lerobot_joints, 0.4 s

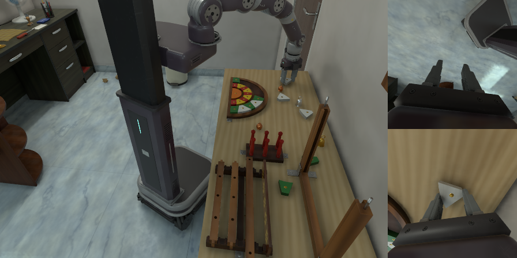R joints 26 84 9 50 0 37 104, 517 -413 26, 0 0 -100, 76 -64 0, 48. L joints 65 26 38 126 0 -10 65, 151 383 152, 0 0 -100, -76 -65 0, 47. Torso joints 803. Base. Camera -761 -763 745, 60 48 -65, 59 -80 -4
{"right_j1.pos": 26.2, "right_j2.pos": 83.6, "right_j3.pos": 8.6, "right_j4.pos": 50.3, "right_j5.pos": 0.2, "right_j6.pos": 37.5, "right_j7.pos": 103.8, "right_grip.pos": 51, "left_j1.pos": 65.3, "left_j2.pos": 26.2, "left_j3.pos": 37.6, "left_j4.pos": 126.4, "left_j5.pos": -0.3, "left_j6.pos": -10.3, "left_j7.pos": 65.1, "left_grip.pos": 50, "t1.pos": 803.4, "forward.pos": 0.0, "left.pos": 0.0, "turn_left.pos": 0.0}

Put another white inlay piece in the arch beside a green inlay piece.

{"right_j1.pos": 25.8, "right_j2.pos": 72.6, "right_j3.pos": 12.2, "right_j4.pos": 60.0, "right_j5.pos": 0.1, "right_j6.pos": 34.9, "right_j7.pos": 95.4, "right_grip.pos": 46, "left_j1.pos": 65.4, "left_j2.pos": 26.2, "left_j3.pos": 37.6, "left_j4.pos": 126.4, "left_j5.pos": -0.3, "left_j6.pos": -10.3, "left_j7.pos": 65.1, "left_grip.pos": 50, "t1.pos": 803.4, "forward.pos": 0.1, "left.pos": 0.0, "turn_left.pos": 0.0}
